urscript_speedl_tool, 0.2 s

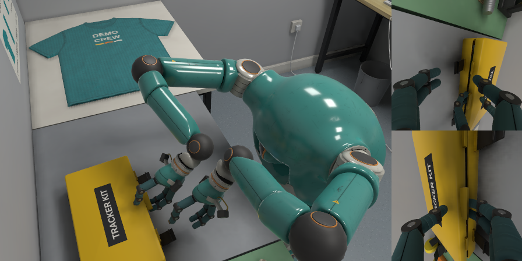R -143 832 564, -66 71 -25, 65 71 27, 34, tips 0 -26 146, 12 25 147, -12 25 147. L -30 827 504, -57 79 -23, -72 -62 -31, 60, tips 0 39 145, 12 -38 147, -12 -38 147. Base. Camera 1689, 0 70 72, 100 0 0

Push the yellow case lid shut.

speedl(in_tool([0.004, 0.027, 0.021, 0.00, 0.00, 0.00]), a=5) # right
rq_move(187) # right
set_thumb([0.000, 0.000, 0.000]) # right
set_index([0.000, 0.000, 0.000]) # right
set_middle([0.000, 0.000, 0.000]) # right
speedl(in_tool([0.000, 0.000, 0.000, 0.00, 0.00, 0.00]), a=5) # left
rq_move(134) # left
set_thumb([0.000, 0.000, 0.000]) # left
set_index([0.000, 0.000, 0.000]) # left
set_middle([0.000, 0.000, 0.000]) # left
set_base([0.000, 0.000, 0.00])
